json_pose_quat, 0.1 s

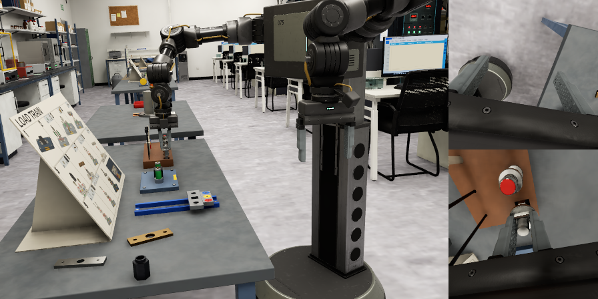R 519 -331 845, 1 0 -100, -92 38 -1, 20. L 500 542 988, 1 0 -100, 92 -39 1, 95. Base. Camera 1145 1193 1242, -49 -83 -25, -85 52 -5
{"right": {"position": [0.519, -0.331, 0.845], "rotation": [0.002, -0.557, 0.831, -0.002], "gripper": 0.020}, "left": {"position": [0.500, 0.542, 0.988], "rotation": [0.002, 0.834, 0.551, 0.003], "gripper": 0.095}, "base": [0.000, 0.000, 0.000]}

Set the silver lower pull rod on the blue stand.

{"right": {"position": [0.518, -0.331, 0.850], "gripper": 0.000}}
